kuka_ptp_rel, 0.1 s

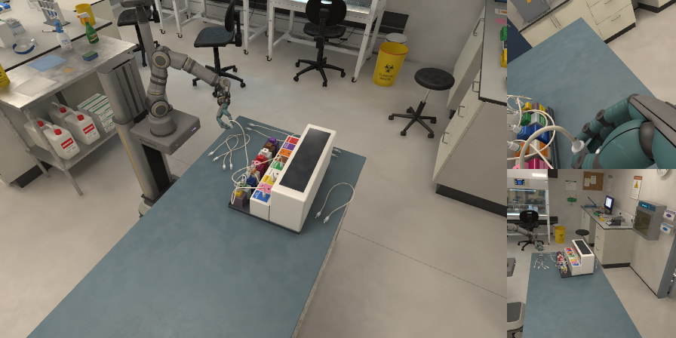R joints -62 12 -34 113 124 -67 31, 491 41 1050, 88 -28 -39, -43 -81 -40, 8, tips 12 29 104, 20 49 106, 5 50 105. Torso joints 525. Base. Camera 1165 -937 1977, -34 60 -72, 88 48 -1

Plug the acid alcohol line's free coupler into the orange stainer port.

PTP_REL {A1 -0.05, A2 0.22, A3 0.08, A4 -0.19, A5 0.12, A6 -0.10, A7 0.00}
GRIP(0.0)
SET_base({forward -0.6, left -0.8, turn_left 0.01})
